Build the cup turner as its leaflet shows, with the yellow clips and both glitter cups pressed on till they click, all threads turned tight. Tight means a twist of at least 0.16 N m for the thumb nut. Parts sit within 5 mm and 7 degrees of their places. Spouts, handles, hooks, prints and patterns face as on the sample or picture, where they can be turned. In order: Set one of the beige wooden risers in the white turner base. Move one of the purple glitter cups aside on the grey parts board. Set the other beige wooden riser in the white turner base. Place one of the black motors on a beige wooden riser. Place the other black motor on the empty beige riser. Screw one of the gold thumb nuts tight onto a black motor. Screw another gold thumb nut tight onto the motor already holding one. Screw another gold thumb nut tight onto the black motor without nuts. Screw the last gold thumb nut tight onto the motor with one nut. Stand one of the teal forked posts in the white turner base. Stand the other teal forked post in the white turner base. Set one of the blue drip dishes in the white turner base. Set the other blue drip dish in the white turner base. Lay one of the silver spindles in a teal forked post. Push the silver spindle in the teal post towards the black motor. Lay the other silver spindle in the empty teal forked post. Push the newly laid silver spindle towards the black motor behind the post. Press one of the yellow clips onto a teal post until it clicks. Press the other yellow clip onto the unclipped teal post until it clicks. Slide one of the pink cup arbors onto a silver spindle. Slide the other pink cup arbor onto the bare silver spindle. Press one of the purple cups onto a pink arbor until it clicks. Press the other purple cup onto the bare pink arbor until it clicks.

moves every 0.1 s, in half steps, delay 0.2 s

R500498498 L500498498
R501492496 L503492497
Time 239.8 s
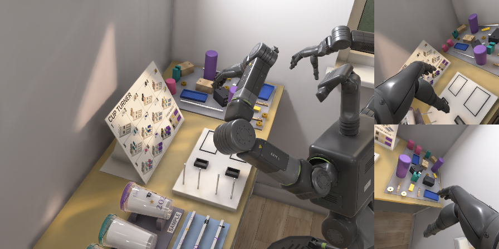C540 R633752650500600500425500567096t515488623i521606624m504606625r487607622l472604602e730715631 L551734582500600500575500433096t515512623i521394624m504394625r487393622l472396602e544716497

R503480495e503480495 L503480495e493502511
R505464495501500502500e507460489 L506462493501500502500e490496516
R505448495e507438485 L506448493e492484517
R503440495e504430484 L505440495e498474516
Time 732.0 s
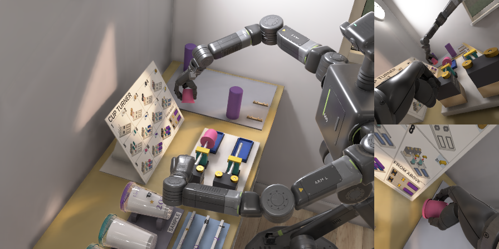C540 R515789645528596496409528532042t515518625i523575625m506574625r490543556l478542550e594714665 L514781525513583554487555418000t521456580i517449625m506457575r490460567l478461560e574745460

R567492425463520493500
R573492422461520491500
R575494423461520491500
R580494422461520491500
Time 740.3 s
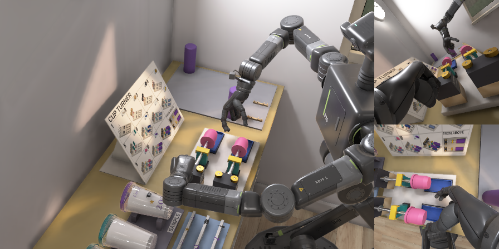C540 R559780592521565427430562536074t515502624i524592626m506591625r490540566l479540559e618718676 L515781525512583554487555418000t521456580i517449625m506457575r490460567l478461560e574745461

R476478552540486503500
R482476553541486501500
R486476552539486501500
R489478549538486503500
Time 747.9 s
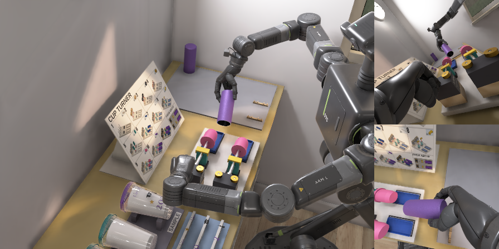C540 R554775627519573434427555541050t514514624i523580626m505579625r490543556l478542551e635716679 L515781525512583554487555418000t521456580i517449625m506457575r490460567l478461560e574745461

R485512484462514497500
R486518482463512500500
R485532478467512499500
R484550474475510500500
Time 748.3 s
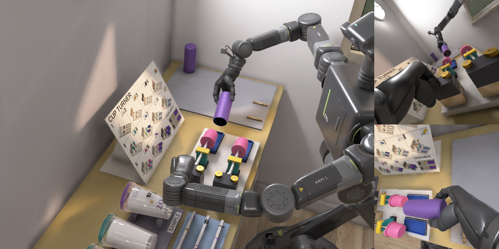C540 R551776624512554416432565532050t514514624i523580626m505579625r490543556l478542551e636716679 L515781525512583554487555418000t521456580i517449625m506457575r490460567l478461560e574745461

R484560472486506499500
R487558475494504501500
R492540482498502500500
hold
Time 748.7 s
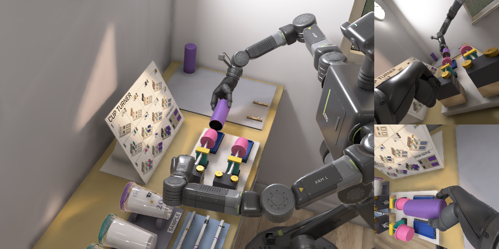C540 R549784620506538408433570524050t514514624i523580626m505579625r490543556l478542551e631717678 L514781525512583554487555418000t521456580i517449625m506457575r490460567l478461560e574745461

R497506497
R497500497
hold
hold
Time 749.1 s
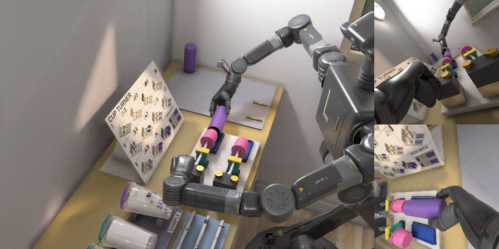C540 R548789618506537407434571524050t514514624i523580626m505579625r490543556l478542551e628718678 L515781525512583554487555418000t521456580i517449625m506457575r490460567l478461560e574745461

hold
R497500495498502500500
R496500493496504501500
R494500488496504501500
R491498484498504501500
R488500479
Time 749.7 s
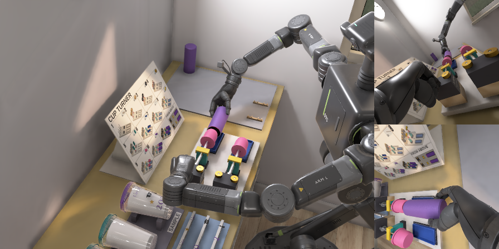C540 R548789617504536407434571524050t514514624i523580626m505579625r490543556l478542551e628718678 L515781525512583554487555418000t521456580i517449625m506457575r490460567l478461560e574745461

R487500475
R487500475
R488498473
R485498468
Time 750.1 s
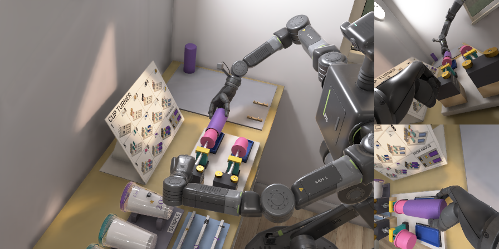C540 R547789613503535406433571525050t514514624i523580626m505579625r490543556l478542551e627719678 L514781525512583554487555418000t521456580i517449625m506457575r490460567l478461560e574745461

R483500459
R481500457
R483500459
R487500475
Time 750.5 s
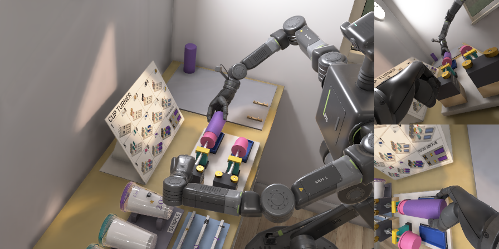C540 R544789607503535406434571525050t514514624i523580626m505579625r490543556l478542551e623719677 L514781525512583554487555418000t521456580i517449625m506457575r490460567l478461560e574745461

hold
R497500497
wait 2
R497500497
R494500492
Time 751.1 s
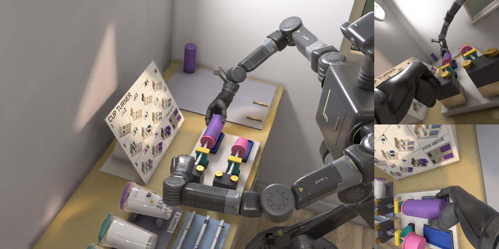C540 R543789603503535406434571525050t514514624i523580626m505579625r490543556l478542551e619720676 L514781525512583554487555418000t521456580i517449625m506457575r490460567l478461560e574745461

R493500488 Li501502499
R491500486498500500500
R491500484
R492500480 Li500502499
R491498477
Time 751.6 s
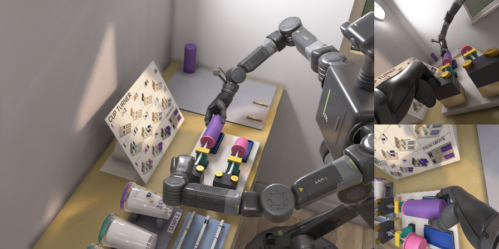C540 R542789602503535406434571525050t513514624i523580625m505579625r490543556l478542551e618720676 L514781525512583554487555418000t521456580i517449625m506457575r490460567l478461560e574745461

R490496473 Li500501499
R488496471t508543486m501477493
R489496467 Li500500499
R488496464
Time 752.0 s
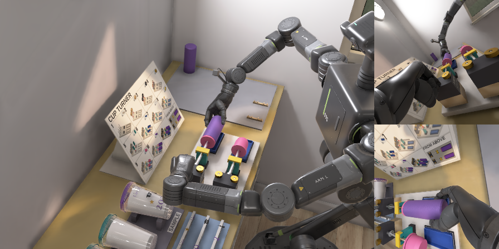C540 R542789601502535406434571525050t510514624i523579625m505579625r490543556l478542551e618721675 L515781525512584554487555417000t521456580i517451625m506457575r490460567l478461560e574745461

R488496462 Li500499500
R490496463
R489494460
R489494460 Li500499500
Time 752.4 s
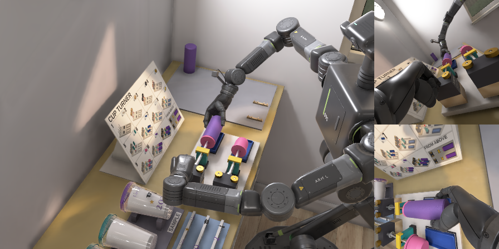C540 R541790600502535406434571526049t507515623i523579625m506579625r490543556l478542551e616721675 L514781525512584554487555417000t521456580i517450625m506457575r490460567l478461560e574745461

hold
Li500498500
R495500495500500500500
hold
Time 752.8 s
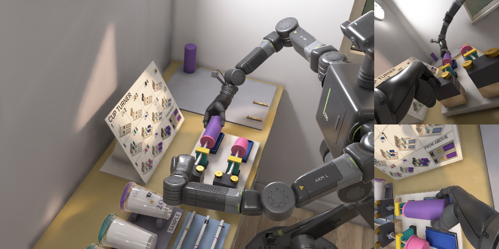C540 R541790599502536407435571526049t507514623i523579625m506578624r490543555l478542551e615721675 L515781525512584553487555417000t521456580i517451625m506457575r490460567l478461560e574745461

R496500491 Li500498500
Rt510543487i498479496m499479494 Li500501499
Li500502499
Li500502499
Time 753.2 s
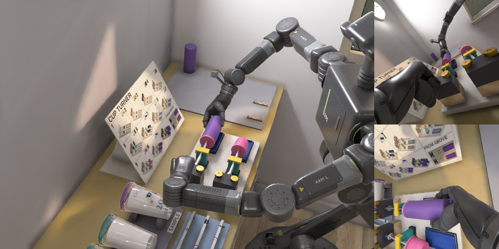C540 R541790600501537407435571527049t508514624i524578625m506578624r490543556l478542551e616721675 L514781524512583554487555418000t521456580i517447626m506457575r490460567l478461560e574745460

R494500488t507531493i498485497m500485496 Li500502499
R498500491t502509499i499496499m500495499 Li500502499
R499500496t500499500i500501500m500501500 Li500502499
Rt500499500i500501500 Li500502499
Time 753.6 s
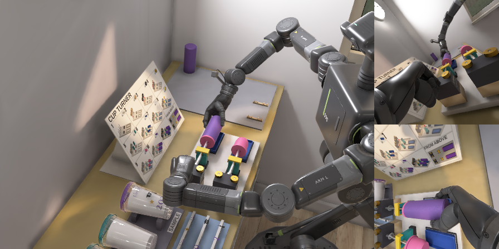C540 R541790600501536407435571527049t508514624i524578625m506578625r490543556l478542551e616721675 L514781524512583554487555417000t521456580i517448626m506457575r490460567l478461560e574745460

Rt500499500i500502500m500502500
Rt500499500i500502500m500502500
Rt502494500i500506500m500506500r500499502l500499501 Li500503499
Rt505489500i500511500m500511500r500498504l501498503
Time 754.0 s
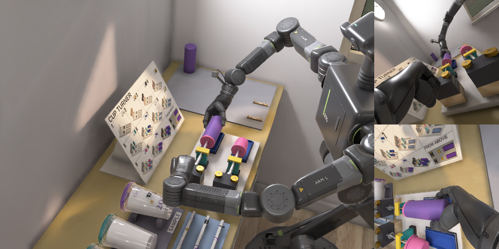C540 R541790599502536407434571526054t507511623i524581625m506581625r490543556l478542551e616721675 L514781524512583554487555418000t521456580i517448626m506457575r490460567l478461560e574745460

Rt506490500i500510500m500511500l501498506
Rt505495500i500505500m500506500r500499507l500500504
Rt503500501r500499506l500500502 Li500503498
R497500503t502501501r500500503l500500502 L504534501
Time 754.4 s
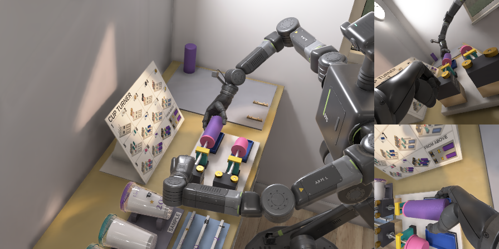C540 R541790599502536407434571526075t512501624i524591625m506591625r490541559l479540555e616721675 L514781524512583554487555418000t521456580i517448626m506457575r490460567l478461560e574745461

R503498521r500500503 L504520501
R511496543502500499500r500500504 L502504500i500503498
R515490567504500499500r500500502l500500502 L502486500
R511484585508498500500 L502470499i500502499
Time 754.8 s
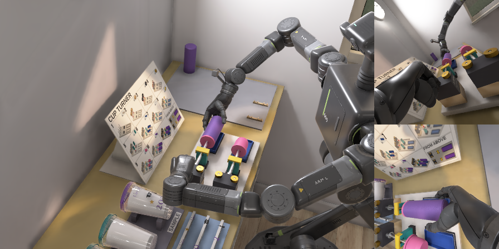C540 R541790602502536407435571526075t515502624i524591625m506592625r490540565l478540558e617721675 L515781525513584553487554417000t521456580i517450625m506457575r490460567l478461560e574745460

R490478596518492500500 L503456497
R471474600531488499500l501499501 L503456497i500499500
R452472600537486500500 L502472499
R448472601539486499500 Li500499500
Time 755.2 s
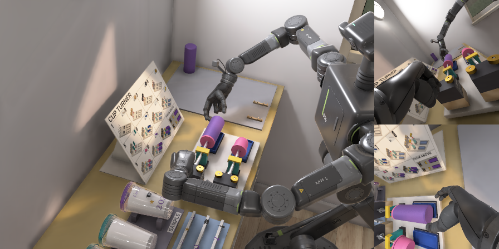C540 R542787619504544410434569530075t515502624i524591625m506592625r490540566l478540559e625719677 L515775525513585552487553416000t521456580i518454624m506457575r490460567l478461560e574744458

R446472602539484499500 Li500499500
R448472601539484499500
R450472601541484501500e449488488 Li500499500
R450472601541486501500
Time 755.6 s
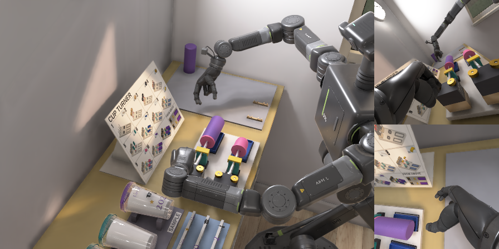C540 R532783639513564425431560540075t515502625i524591625m506592625r490540566l479539560e620718676 L514773525513585552488553416000t521456580i518455624m506457575r490460567l478461560e574743457

R450472601541486501500 L503498497
R450472601541486499500 Li500499500
R455472598541484501500
R461472596541484501500
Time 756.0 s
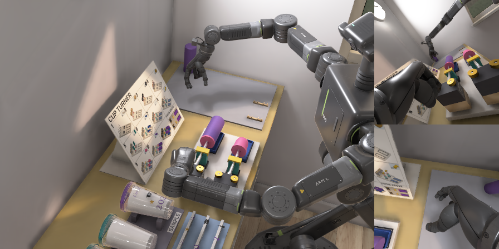C540 R522779659519581445427549547075t515502625i524591625m506592625r490540566l479539560e611716673 L515773525513585552488553416000t521456580i518455623m506457575r490460567l478461560e574743457

R473474592541486501500
R481474590541486499500
R490476586541484499500
R497476583541484501500
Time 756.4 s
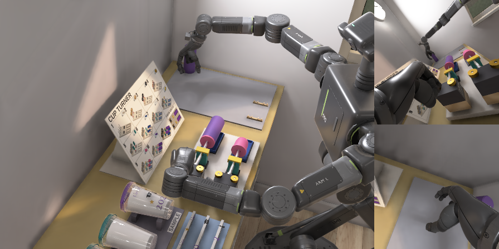C540 R515774679523593470422536551075t515502625i524591625m506592625r490540566l479539560e602714669 L515773525513585552488553416000t521456580i518455623m506457575r490460567l478461560e574743457

R502474582541484501500e497486497
R505474583541486501500
R506474581541484499500
R506478579539484499500
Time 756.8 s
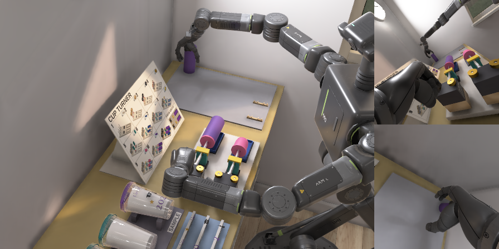C540 R514770697525597498416523550075t515502625i524591625m506592625r490540566l479539560e599713668 L515773525513585552488553416000t521456580i518455623m506457575r490460567l478461560e574743457

R506476579541484501500
R506478579541486501500
R508478582541486501500
R507482578537486500500
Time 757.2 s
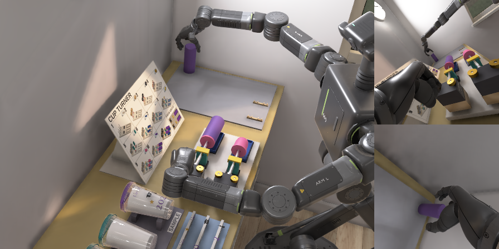C540 R515766714524594525412510546075t515502625i524591625m506592625r490540566l479539560e600711668 L515773525513585552488553416000t521456580i518455623m506457575r490460567l478461560e574743457

R505500559529488500500
R505516534518492500500
R503516513
R501506502
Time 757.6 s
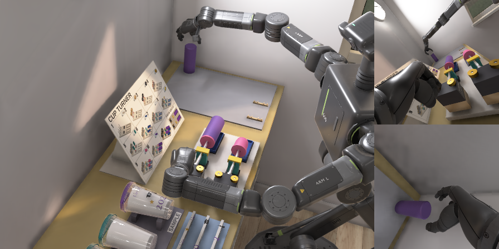C540 R515764728521586547408501539075t515502625i524591625m506592625r490540566l479539560e601713669 L515773525513585552488553416000t521456580i518455623m506457575r490460567l478461560e574743457

hold
hold
hold
hold
hold
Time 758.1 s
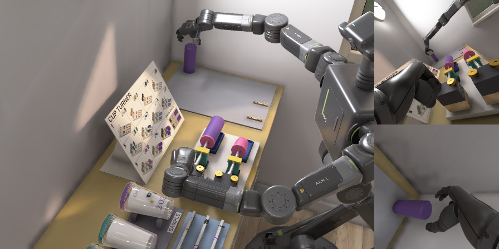C540 R515766729520585549408500539075t515502625i524591625m506592625r490540566l479539560e601714669 L515773525513585552488553416000t521456580i518455623m506457575r490460567l478461560e574743457

R507494497 L504498499
R511492498
hold
L502496499
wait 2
